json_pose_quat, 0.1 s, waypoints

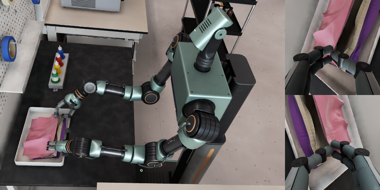R 665 -97 63, 66 34 -67, 75 -26 61, 0, tips 0 -8 143, 12 5 146, -12 5 145. L 665 91 60, 66 -37 -65, -75 -28 -60, 0, tips 0 7 144, 12 -7 145, -12 -7 146. Base. Camera 430 845 1288, -13 -67 -73, -99 4 14
{"right": {"position": [0.665, -0.097, 0.063], "rotation": [0.096, 0.687, 0.603, 0.395], "gripper": 0.000, "thumb": [0.000, -0.008, 0.143], "index": [0.012, 0.005, 0.146], "middle": [-0.012, 0.005, 0.145]}, "left": {"position": [0.665, 0.091, 0.060], "rotation": [0.082, -0.690, 0.592, -0.408], "gripper": 0.000, "thumb": [0.000, 0.007, 0.144], "index": [0.012, -0.007, 0.145], "middle": [-0.012, -0.007, 0.146]}, "base": [0.000, 0.000, 0.000]}

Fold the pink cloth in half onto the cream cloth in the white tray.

{"right": {"position": [0.665, -0.097, 0.064], "rotation": [0.097, 0.686, 0.605, 0.393], "gripper": 0.022, "thumb": [0.000, -0.021, 0.146], "index": [0.012, 0.020, 0.147], "middle": [-0.012, 0.020, 0.147]}, "left": {"position": [0.666, 0.091, 0.061], "gripper": 0.022, "thumb": [0.000, 0.021, 0.146], "index": [0.012, -0.020, 0.146], "middle": [-0.012, -0.020, 0.147]}}
